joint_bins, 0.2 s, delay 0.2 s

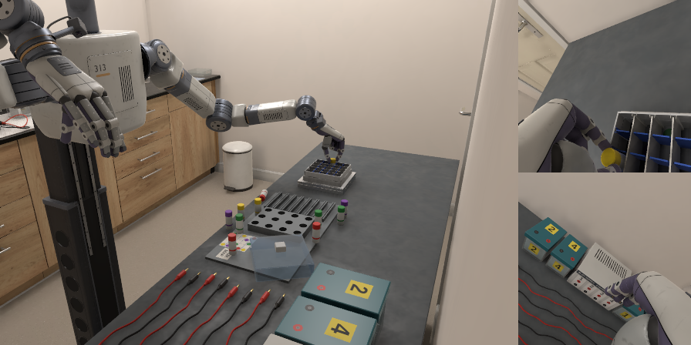R joints 102 87 -71 123 -95 85 -144, 444 -375 422, 0 0 -100, 100 0 0, 96, tips 15 -12 123, 21 106 124, 4 106 125, -13 107 122, -28 104 102. L joints 17 43 5 76 23 -67 29, 559 598 79, 0 -1 -100, -77 -64 0, 7, tips 15 -32 124, 15 -63 125, 7 -45 62, -10 -43 56, -22 -42 51. Torso joints 824. Base. Camera 985 -832 632, -42 82 -38, 89 45 -1

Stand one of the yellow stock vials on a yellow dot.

128 128 128 128 128 128 128 255 128 128 128 128 128 128 128 128 128 128 128 128 128 128 128 128 128 128 128 128 128 128 14 127 139 131 126 117 131 128 128 128 128 128 128 128 128 128 128 128 128 128
